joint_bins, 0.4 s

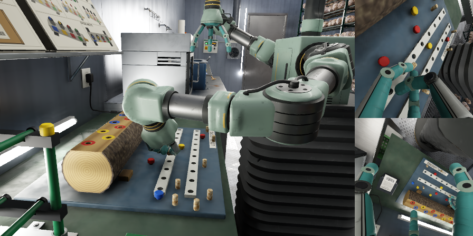R joints 119 31 -72 108 -110 142 123, 362 -123 338, 0 0 -100, 0 100 0, 142, tips 0 -82 147, 71 41 147, -71 41 147. L joints 68 60 -69 83 -87 100 -114, 477 285 60, -14 -69 -71, -14 -69 71, 16, tips 0 -26 109, 8 -5 147, -10 -6 148. Torso joints 324. Base. Camera 392 957 331, 9 -96 -26, -100 -10 2

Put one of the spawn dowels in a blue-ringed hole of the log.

128 128 128 128 128 128 128 255 128 128 128 128 128 128 128 128 128 151 123 113 146 92 141 165 1 128 128 128 128 128 128 128 128 128 128 128 128 128
